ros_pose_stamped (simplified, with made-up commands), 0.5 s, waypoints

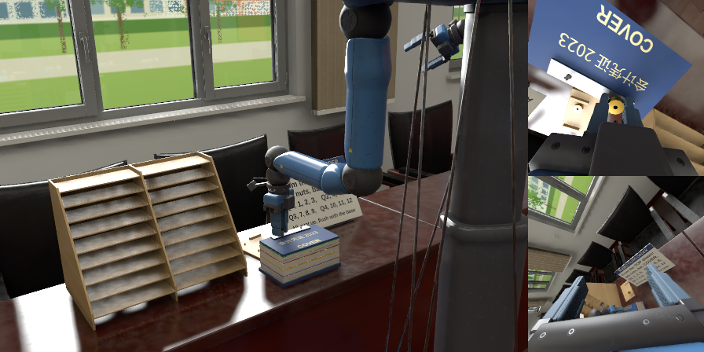R 589 -87 1356, 49 70 -51, 25 -68 -69, 94. L 341 397 884, 0 0 -100, -77 64 0, 25. Base. Camera -1108 517 1509, 95 -5 -30, -6 -100 -3
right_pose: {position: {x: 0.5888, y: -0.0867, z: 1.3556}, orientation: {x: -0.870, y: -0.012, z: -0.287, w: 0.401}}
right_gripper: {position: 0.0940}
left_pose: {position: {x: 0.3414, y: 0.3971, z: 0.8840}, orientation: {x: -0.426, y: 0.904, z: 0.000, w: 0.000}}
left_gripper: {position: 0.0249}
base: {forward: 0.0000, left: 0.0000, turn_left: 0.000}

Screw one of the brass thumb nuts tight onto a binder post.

right_pose: {position: {x: 0.5891, y: -0.0867, z: 1.3555}, orientation: {x: -0.870, y: -0.012, z: -0.287, w: 0.401}}
left_pose: {position: {x: 0.3418, y: 0.3971, z: 0.8839}, orientation: {x: -0.420, y: 0.907, z: 0.002, w: 0.002}}
left_gripper: {position: 0.0399}
base: {forward: 0.0001, left: -0.0001, turn_left: 0.000}
